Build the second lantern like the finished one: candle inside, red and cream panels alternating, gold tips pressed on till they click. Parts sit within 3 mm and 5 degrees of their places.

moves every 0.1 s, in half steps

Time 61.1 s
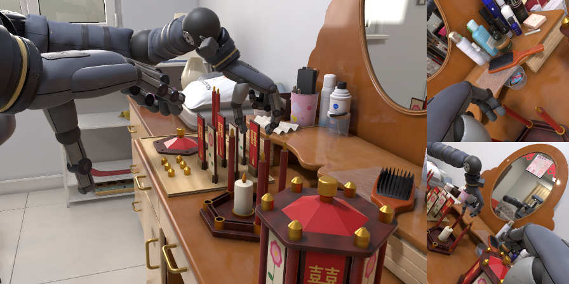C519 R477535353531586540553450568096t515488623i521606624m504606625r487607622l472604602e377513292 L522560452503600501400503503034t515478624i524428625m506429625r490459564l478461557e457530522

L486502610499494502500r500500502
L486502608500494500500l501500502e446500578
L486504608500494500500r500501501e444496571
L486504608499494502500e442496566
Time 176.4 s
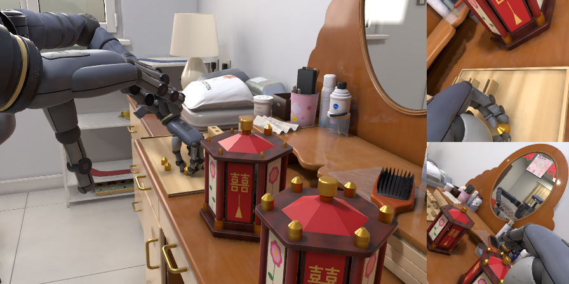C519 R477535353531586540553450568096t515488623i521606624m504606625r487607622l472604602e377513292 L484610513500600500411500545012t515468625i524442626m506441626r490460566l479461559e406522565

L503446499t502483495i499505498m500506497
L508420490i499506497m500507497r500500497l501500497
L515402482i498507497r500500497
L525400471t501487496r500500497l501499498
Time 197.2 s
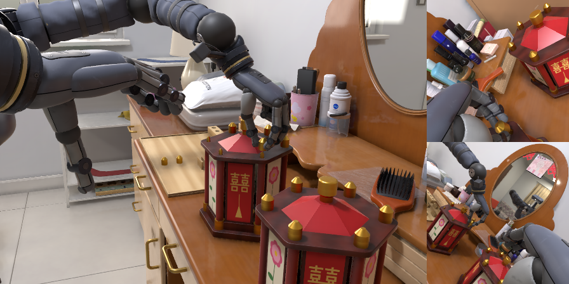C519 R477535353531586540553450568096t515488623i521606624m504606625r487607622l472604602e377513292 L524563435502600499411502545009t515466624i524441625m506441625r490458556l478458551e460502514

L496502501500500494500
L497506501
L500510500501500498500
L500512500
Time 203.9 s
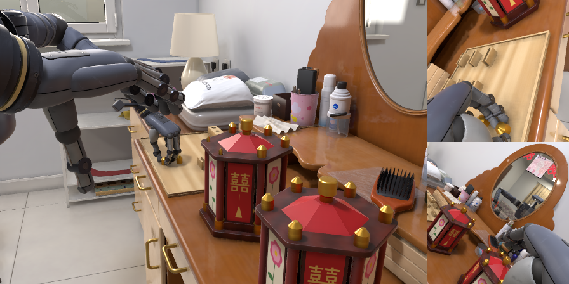C519 R477535353531586540553450568096t515488623i521606624m504606625r487607622l472604602e377513292 L466610531500600500411500545012t515469624i524442626m506442626r490460566l479461559e381522568

Lt500497499i499502499m500502499
Lt501490497i499503498m500503497r500499498l500499498
Lt502483495i499504498m499504497r500500497
L501488498i499505498l501500497
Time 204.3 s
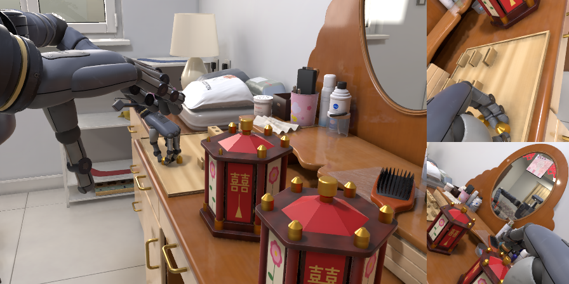C519 R477535353531586540553450568096t515488623i521606624m504606625r487607622l472604602e377513292 L466610531500600500411500545010t515468624i524442625m506442625r490460564l479460558e381522568

L503464492t501487496i499507497m499506497r500500497l501500498
L511444476i498508497r500500497l501500498
L522436451r500500497l500500498
L530438430i498507498r500500497l500500498
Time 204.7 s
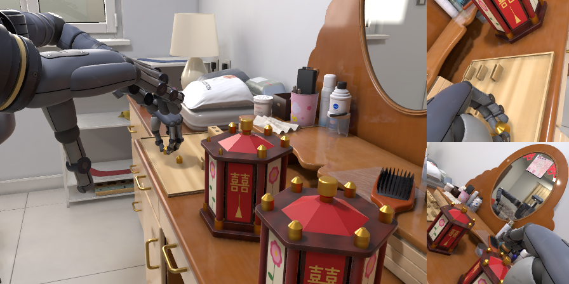C519 R477535353531586540553450568096t515488623i521606624m504606625r487607622l472604602e377513292 L468600526501600500411501545009t515467624i524442625m505443625r491460561l479460555e380522568

L536442419
L536448417r499499497l500499498
L537450416
L537450416498500499500
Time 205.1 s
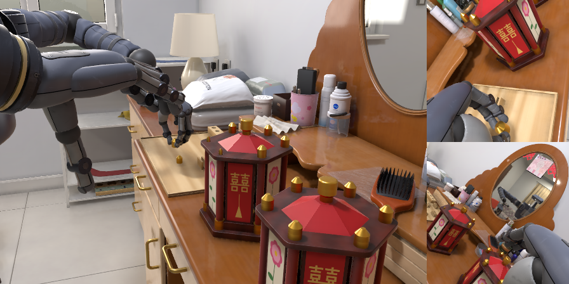C519 R477535353531586540553450568096t515488623i521606624m504606625r487607622l472604602e377513292 L477587506500600500411500545009t515467624i523442625m505443625r490459558l479459552e393520568

L539450416r500499499l500499499e582478485
L537450416e589474477
L537450416499500497500e587472472
L537450416t500488496i499508497m500506498r500499499
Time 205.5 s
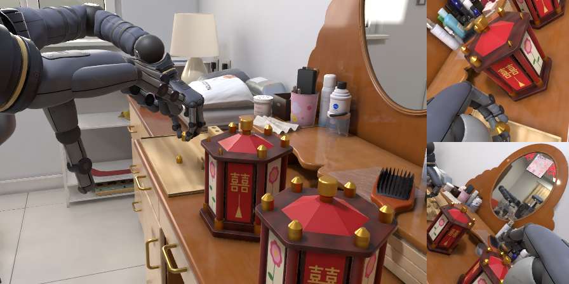C519 R477535353531586540553450568096t515488623i521606624m504606625r487607622l472604602e377513292 L485576488501600499411502545009t515467624i523442625m505443625r490459557l478459552e412515563

L538450418
L536450417
L537450416
L537452416
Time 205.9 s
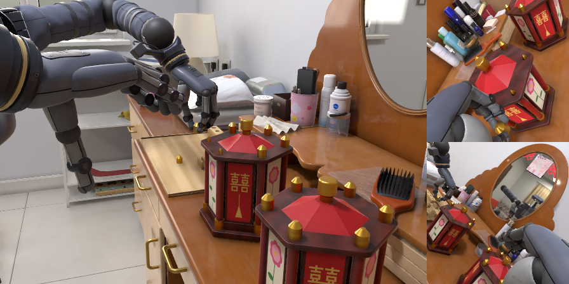C519 R477535353531586540553450568096t515488623i521606624m504606625r487607622l472604602e377513292 L493565470501600499411502545009t514467623i524443625m506442625r490458556l478459551e430509553

L536458419e569466440
L528474436
L516500461499500497500
L508514484
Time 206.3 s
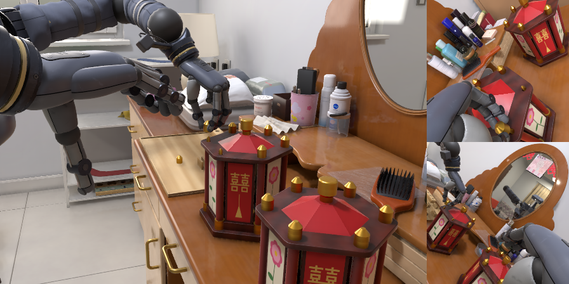C519 R477535353531586540553450568096t515488623i521606624m504606625r487607622l472604602e377513292 L498562458502600499411502545009t514467623i524443625m506442625r490458556l478459551e441504543

hold
hold
hold
hold
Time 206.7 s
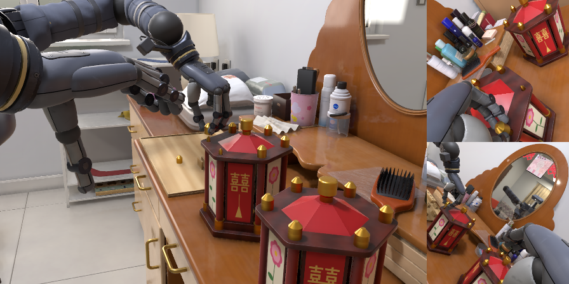C519 R477535353531586540553450568096t515488623i521606624m504606625r487607622l472604602e377513292 L499563458502600498411503545009t514467623i524443625m506442625r490458556l478459551e442505543

L498500499501500498500
L497502501498500493500
L497504501499500491500
L497508501
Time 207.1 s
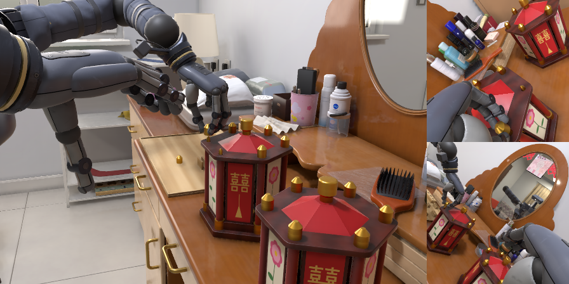C519 R477535353531586540553450568096t515488623i521606624m504606625r487607622l472604602e377513292 L498563458506600498411506545009t514467623i524443625m506442625r490458556l478459551e441506544

L498510499
L500512500
L500512500
L500512500
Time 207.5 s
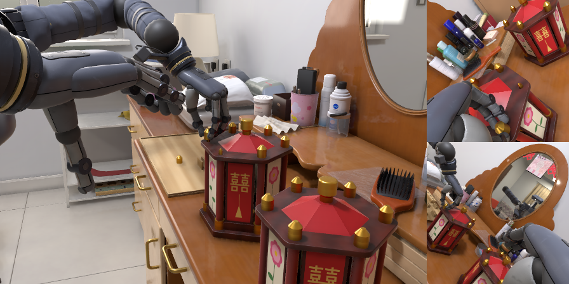C519 R477535353531586540553450568096t515488623i521606624m504606625r487607622l472604602e377513292 L498566458507600498411507545009t514467623i524443625m506442625r490458556l478459551e442507544

L500508500t502488497r500499499l500500499
hold
hold
hold
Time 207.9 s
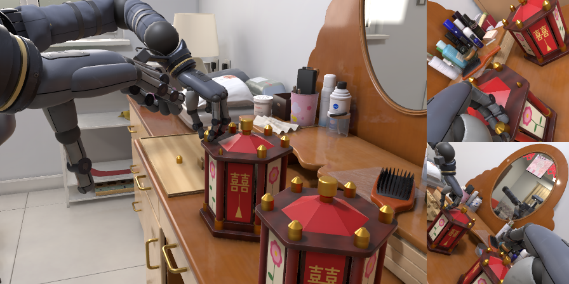C519 R477535353531586540553450568096t515488623i521606624m504606625r487607622l472604602e377513292 L498566458507600498411507545009t515467624i524443625m506442625r490457555l478459551e442508544

Lt501494499i499504499m500503499
L500498500t500500499i500501500m500501500
Lt500501500i500498500m500498500
L500492500t500502500i500497500m500497500
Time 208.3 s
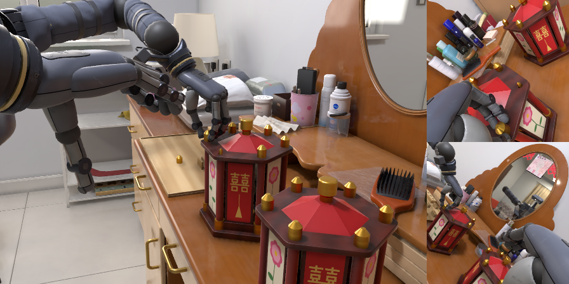C519 R477535353531586540553450568096t515488623i521606624m504606625r487607622l472604602e377513292 L498566458507600498411507545013t514469624i524441625m506441626r490457555l478459551e442508544

L498474499t500503500i500496500m500496500
L497458508t500508500i500491500m500491500r500501502l500501501
L488466538i500490500m500490500r500501504l500501503e464480529
L480488572r500503505l501502506
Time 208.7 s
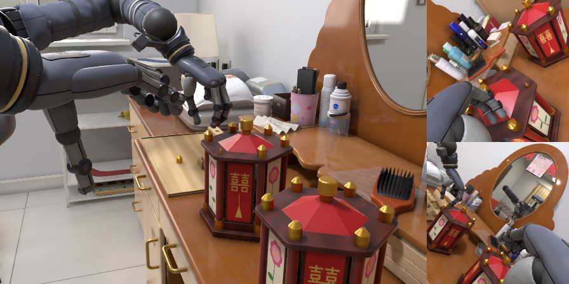C519 R477535353531586540553450568096t515488623i521606624m504606625r487607622l472604602e377513292 L497560463507600498411507545030t514476624i524431625m506431626r490458558l478460553e438505546

L474516590499500502500t501502500r500501506l500500504
L472536594m501499500l500500502
L474544595501500503500r500500504l500500502
L475546593
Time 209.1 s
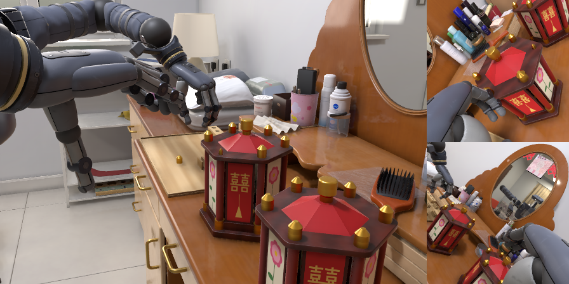C519 R477535354531586540553450568096t515488623i521606624m504606625r487607622l472604602e377513292 L491567483506600498411506545033t515477624i524429625m506429626r490460564l478460557e422510559

L475546593501500503500r500500502
L472546594501500504500l501501502
L472546594501500504500
L474546595501500503500
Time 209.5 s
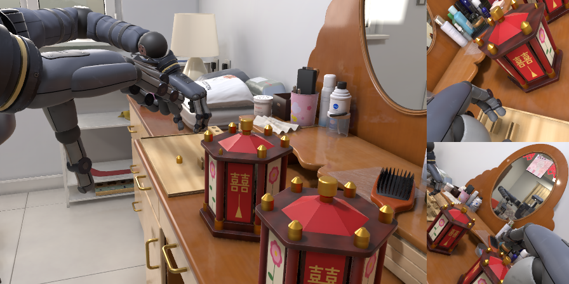C519 R477535353531586540553450568096t515488623i521606624m504606625r487607622l472604602e377513292 L485577503503600498411504545033t515477624i524429625m507429626r490460566l479461559e404517566

L475544593501500503500l500500501
L475546593
L474552590501500503500
L475556587
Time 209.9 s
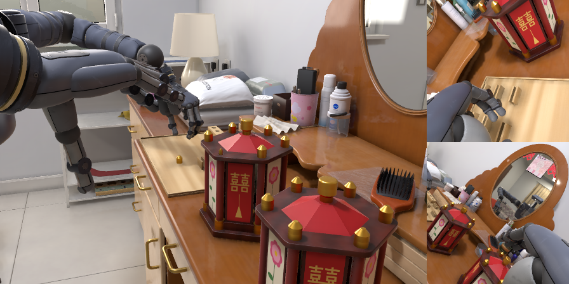C519 R477535353531586540553450568096t515488623i521606624m504606625r487607622l472604602e377513292 L480586521502600499411502545033t515477624i524429625m507429626r490460566l479461560e389520568

L479564575501500503500
L484570562
L490562539
L496546518502500501500
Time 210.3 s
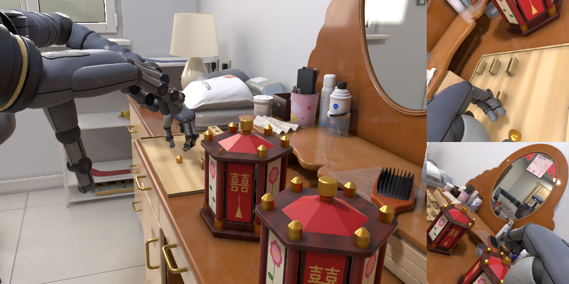C519 R477535353531586540553450568096t515488623i521606624m504606625r487607622l472604602e377513292 L477601534501600499411501545033t515477624i524429625m507429626r490460566l479461560e385521568

L498524506
hold
hold
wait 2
L501516498t500497500i500503500m500503499
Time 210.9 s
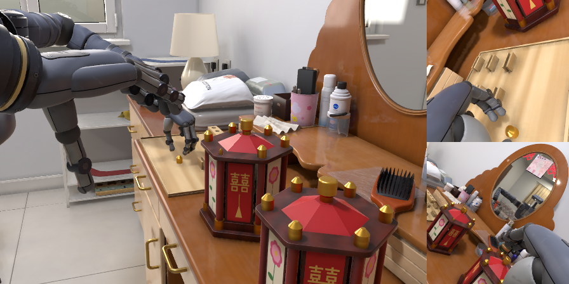C519 R477535353531586540553450568096t515488623i521606624m504606625r487607622l472604602e377513292 L477603535500600500411500545033t515477624i524429625m507429626r490460566l479461560e386522568

L501530498i499502500
L500534500t500493499i499504499m500505499r500500498l500499498
L500528500t499500500i500501500m499500500r500500501l501500500e517500500
L498518499t500496499i500503499m500502499r499500500l500500499e513498500
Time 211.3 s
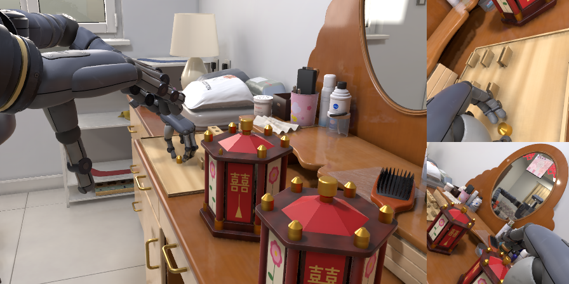C519 R477535353531586540553450568096t515488623i521606624m504606625r487607622l472604602e377512292 L477608535500600500411500545024t515473624i523433625m507433625r490459565l479461559e390522568

Lt500501501i500500501m500499501r500500501l500500501e506498502
Lt500497500i500501500m500502500
Lt501492498i500503499m500504499r500500497l500499498
Lt500498500i500504500m500503500r500500501l501500500
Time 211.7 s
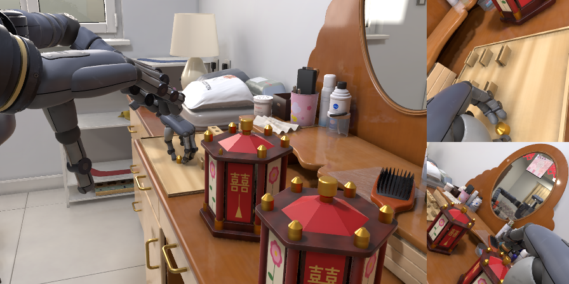C519 R477535353531586540553450568096t515488623i521606624m504606625r487607622l472604602e377513292 L477610534500600500411500545020t515470623i524435625m506435624r490460565l478461559e390522568

Lt500498501m500503501r500500501l500500501
Li500503501m500503501
Lt500498500i500505500m500504500
Lt500496500i500505500m500505500
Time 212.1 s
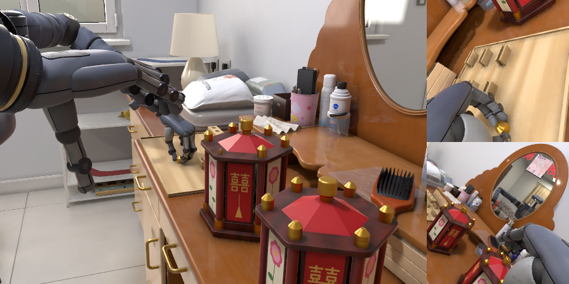C519 R477535353531586540553450568096t515488623i521606624m504606625r487607622l472604602e377513292 L477610535500600500411500545014t515468624i524439626m506439625r490460566l478461560e390522568

Lt500498500i500506500m500505500
Lt500499500i500501500m500501500
Lt500494498i499503499m500502499r500500499l501500499
Lt501487496i499505498m500504498r500500497l501500497
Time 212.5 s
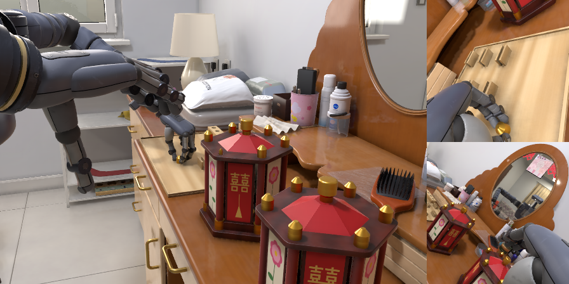C519 R477535353531586540553450568096t515488623i521606624m504606625r487607622l472604602e377513292 L477610534500600500411500545012t515468625i524441626m506441626r490460566l479461560e390522568

Lt501485495i499507497m500506497
L500496500r500500497l501500497
L501474498t502486495i498508497m499508496r500500497l500500498
L503448492t502486496l500500498
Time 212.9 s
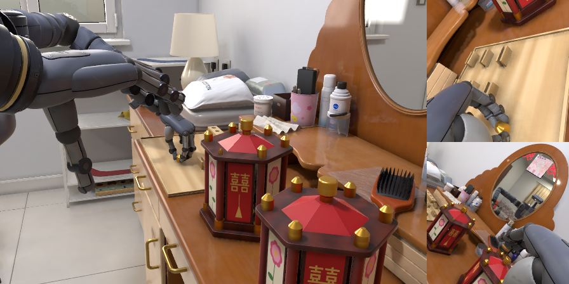C519 R477535353531586540553450568096t515488623i521606624m504606625r487607622l472604602e377513292 L477608534501600500411501545009t515466624i524442625m507441625r490460562l479460556e389522568

L508426473m499507497r500500497l500500498
L515414454
L519418435r500499497l500499498
L522430421
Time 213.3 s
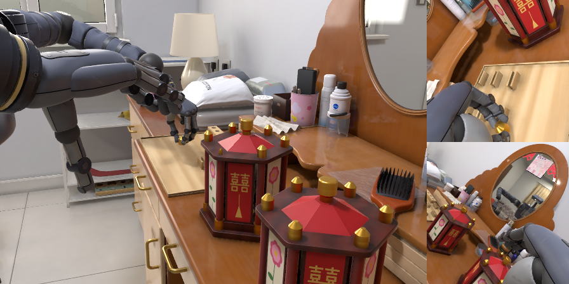C519 R477535353531586540553450568096t515488623i521606624m504606625r487607622l472604602e377513292 L479591525501600500411501545009t515466624i524442625m506441625r491460559l479460554e388520568

L525438413
L526444410r499499498l500499498e564478489
L528450406
L528454406498502499500
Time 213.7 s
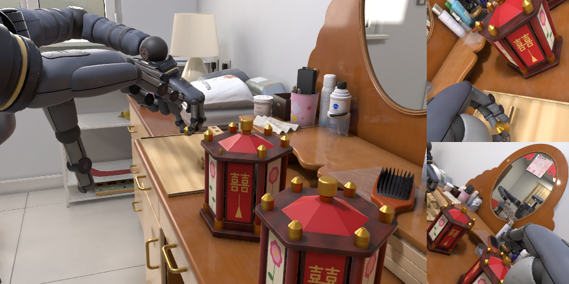C519 R477535353531586540553450568096t515488623i521606624m504606625r487607622l472604602e377513292 L485579506501600500411501545009t515466624i524442625m506441625r490458556l478459551e401516566

L529454404
L530452405499500497500
L529454404e583466464
L526454405
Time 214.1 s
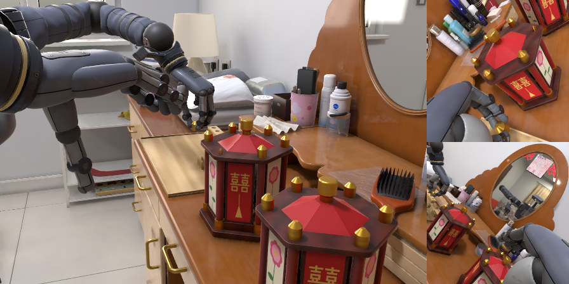C519 R477535353531586540553450568096t515488623i521606624m504606625r487607622l472604602e377513292 L491569486502600499411502545009t515466624i524442625m506441625r490458556l478459551e419511560

L528454406
L529454404
L529454404e576466436
L529456404499500497500e570462432
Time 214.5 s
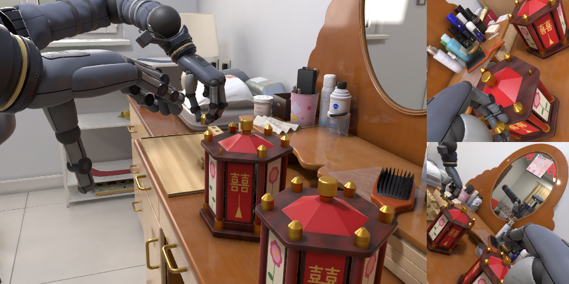C519 R477535353531586540553450568096t515488623i521606624m504606625r487607622l472604602e377512292 L496560468501600499411502545009t515466624i524442625m506441625r490458556l478459551e436504548

L529464402e565466426
L527478401
L526506411
L522534427
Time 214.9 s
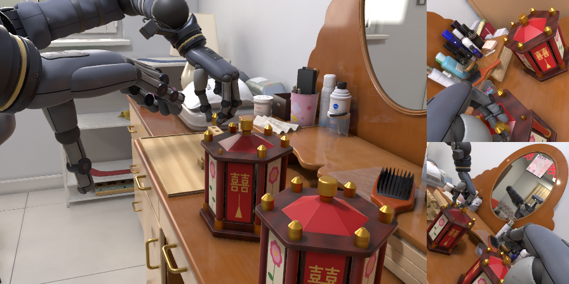C519 R477535353531586540553450568096t515488623i521606624m504606625r487607622l472604602e377513292 L502554446502600499411502545009t515466624i524442625m506441625r490458556l478459551e450499531

L513546458
L504540484
L500522500
L499508502
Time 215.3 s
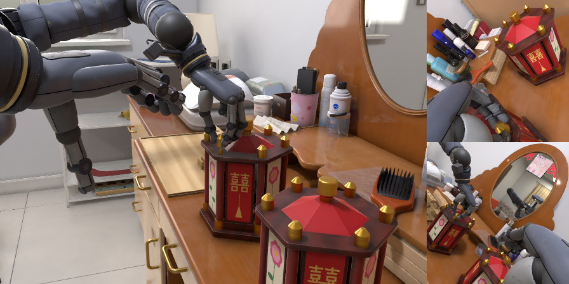C519 R477535353531586540553450568096t515488623i521606624m504606625r487607622l472604602e377513292 L505563439502600499411503545009t515466624i524442625m506441625r490458556l478459551e454503526

hold
hold
hold
L499500502498500499500
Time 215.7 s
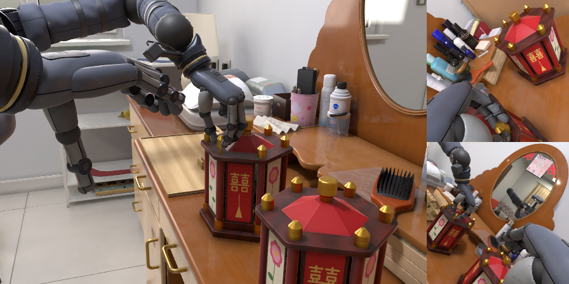C519 R477535353531586540553450568096t515488623i521606624m504606625r487607622l472604602e377513292 L505563438503600499411503545009t515466624i524442625m506441625r490458556l478459551e454503526

L497500503494500498500
L497506501e495498507
L500510500
L500510500
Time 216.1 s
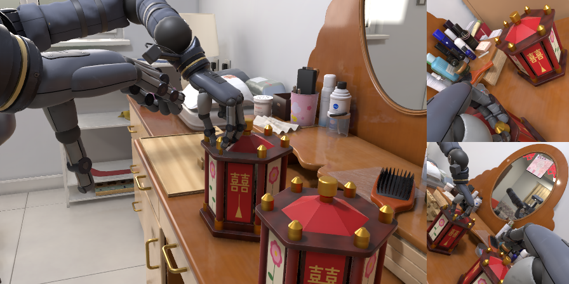C519 R477535353531586540553450568096t515488623i521606624m504606625r487607622l472604602e377513292 L505564439503600496411505545009t515466624i524442625m506441625r490458556l478459551e454503527

L500510500
L500512500
L500512500
hold
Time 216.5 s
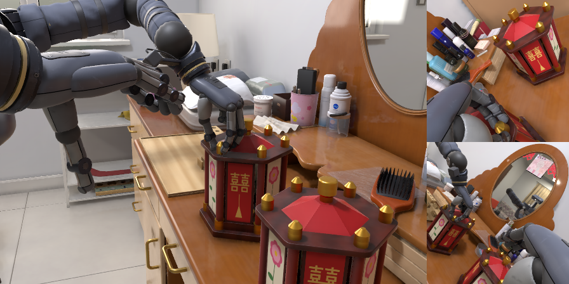C519 R477535353531586540553450568096t515488623i521606624m504606625r487607622l472604602e377513292 L505566439503600496411505545009t515466624i524442625m506441625r490458556l478459551e454505527

hold
Lt500489497i499506498m500505498r500499500
L499500502t500496499i500502499m500502499
L499498502t500501500i500499500m500499500r500501500
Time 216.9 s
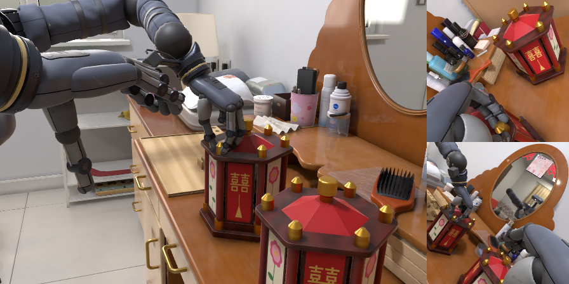C519 R477535353531586540553450568096t515488623i521606624m504606625r487607622l472604602e377513292 L505566439503600497411505545011t515467624i524441625m506441625r490458556l478459551e454505527

L500494500t500502500i500498500m500498500r500501500
L500476500t500503500i500497500m500497500
L500460500t500504500i500496500m500496500
L500456500t500508500i500490500m500491500r500502502l500500503
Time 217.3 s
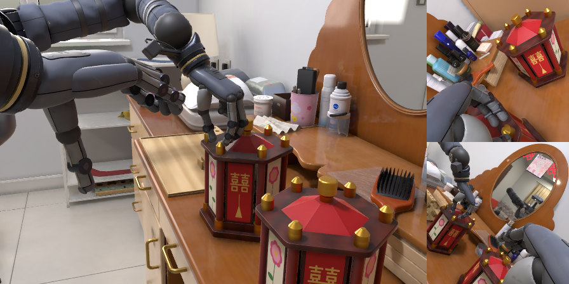C519 R477535353531586540553450568096t515488623i521606624m504606625r487607622l472604602e377513292 L505561439504600496411505545019t515471624i524437625m506437625r490459556l478459551e453503527

L500464500i500492500r500501506l500501503
L500480500l501502506
Lr500500504
Lr500500502l500500503
